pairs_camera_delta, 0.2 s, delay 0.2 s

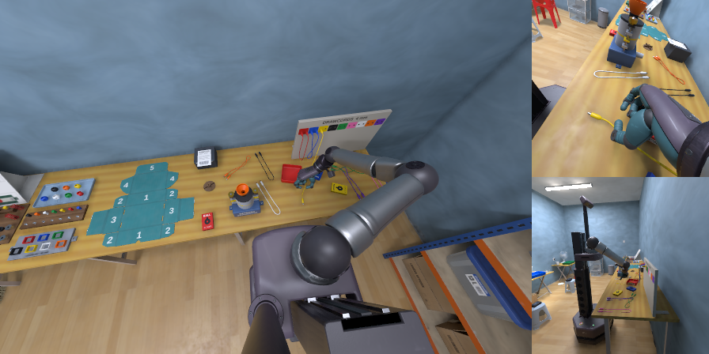R 201 62 946, 1 77 64, -100 0 1, 10, tips 17 29 107, 17 65 108, 7 43 74, -10 40 66, -21 39 59. Base. Camera 901, 0 -51 -86

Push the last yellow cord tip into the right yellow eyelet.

position x=-1 y=+6 z=+8 rotation rx=+0.0 ry=-0.8 rz=-0.4 thumb thumb_x=+0 thumb_y=+0 thumb_z=+0 index index_x=+0 index_y=+1 index_z=+0 middle middle_x=+0 middle_y=+0 middle_z=+0 ring ring_x=+0 ring_y=+0 ring_z=+0 little little_x=+0 little_y=+0 little_z=+0 | base forward=+0 left=+0 turn_left=+0.0
